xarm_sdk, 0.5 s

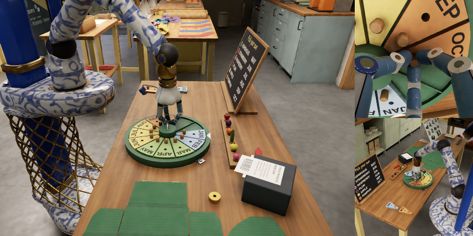R 546 -94 47, -2 8 -100, 42 90 6, 7, tips 0 -11 145, 10 6 146, -10 6 146. Base. Camera 824 -860 527, -26 83 -50, 95 30 0
arm.set_servo_cartesian([545.8, -93.5, 46.7, 176.5, -3.1, 155.1])
arm.set_gripper_position(41)
arm.move_thumb(0.0, -11.1, 145.5)
arm.move_index(10.3, 5.9, 145.9)
arm.move_middle(-9.6, 5.8, 145.7)
base.move(0.0, 0.0, 0.0)

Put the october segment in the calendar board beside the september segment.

arm.set_servo_cartesian([545.3, -90.6, 45.8, 178.2, -1.4, 155.0])
arm.set_gripper_position(0)
arm.move_thumb(0.0, -10.2, 145.5)
arm.move_index(9.1, 5.8, 145.7)
arm.move_middle(-8.7, 5.6, 145.6)
base.move(0.2, -0.1, 0.0)
